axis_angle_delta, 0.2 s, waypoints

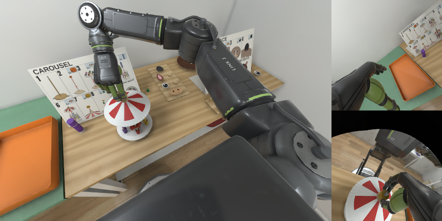R 437 -39 255, -1 -2 -100, -96 29 0, 23, tips 15 27 124, 24 66 124, 6 66 124, -10 41 58, -21 40 52. L 331 484 396, -1 0 -100, -100 0 1, 96, tips 15 12 123, 21 -106 124, 4 -106 125, -13 -107 122, -28 -104 102. Base. Head -29 54. Camera 87 -31 580, 51 -28 -81, -48 -88 0

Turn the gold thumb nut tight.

right position: 0.0 0.0 0.0; rotation: -0.01 -0.02 -1.00 23.5; gripper: 0.8; thumb: 0.2 1.2 -0.3; index: 0.0 -0.3 -0.1; middle: 0.0 -0.2 -0.1; ring: -0.1 0.1 -0.1; little: 0.0 0.1 -0.1
left position: 0.0 -0.1 0.0
base: 0.0 0.0 0.0
head: 0.1 0.0
